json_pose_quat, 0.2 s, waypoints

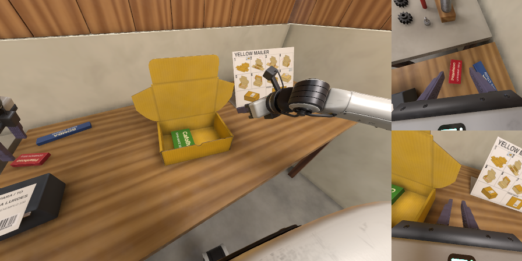R 519 -368 128, 78 -7 -62, 5 -98 18, 28. L 623 459 90, 19 39 -90, 98 -4 19, 79. Base. Head -19 43. Camera 148 -27 430, 69 -24 -68, -33 -94 0
{"right": {"position": [0.519, -0.368, 0.128], "rotation": [0.071, 0.897, 0.065, 0.432], "gripper": 0.028}, "left": {"position": [0.623, 0.459, 0.090], "rotation": [0.073, -0.688, -0.691, -0.210], "gripper": 0.079}, "base": [0.000, 0.000, 0.000], "head": [-0.335, 0.747]}

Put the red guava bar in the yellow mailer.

{"left": {"position": [0.628, 0.459, 0.090], "rotation": [0.138, -0.747, -0.616, -0.208]}}
